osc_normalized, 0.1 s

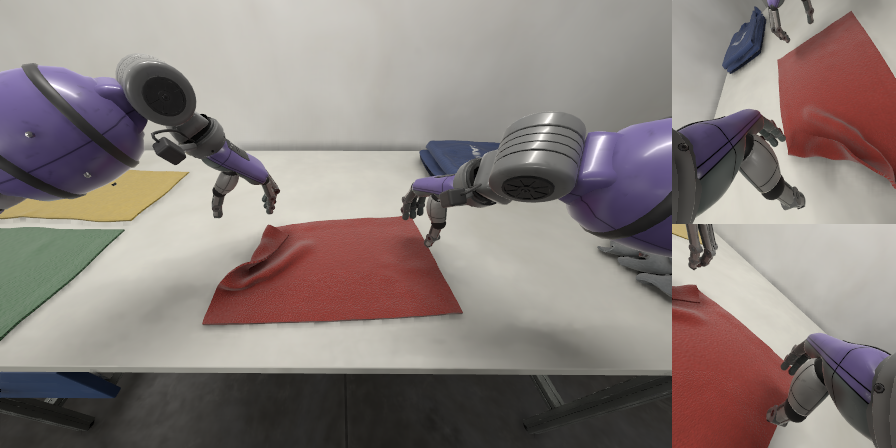R 542 -160 881, 8 1 -100, 96 26 8, 60, tips 14 9 125, 21 84 125, 3 84 126, -13 85 122. L 571 181 902, 4 29 -96, -50 83 24, 80, tips 15 1 124, 21 -95 126, 4 -95 126, -13 -95 122. Base. Head 0 40. Camera 210 0 1166, 77 0 -64, 0 -100 0

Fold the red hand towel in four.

[-0.009, 0.013, -0.010, -0.001, 0.014, 0.014, -0.25, 0.000, 0.000, 0.000, 0.000, 0.000, 0.000, 0.000, 0.000, 0.000, 0.000, 0.000, 0.000, -0.005, -0.011, -0.003, 0.035, 0.024, -0.097, -0.77, 0.000, 0.009, 0.000, 0.000, 0.000, 0.000, 0.000, 0.000, 0.000, 0.000, 0.000, 0.000, 0.000, 0.000, 0.000, 0.000, 0.000]
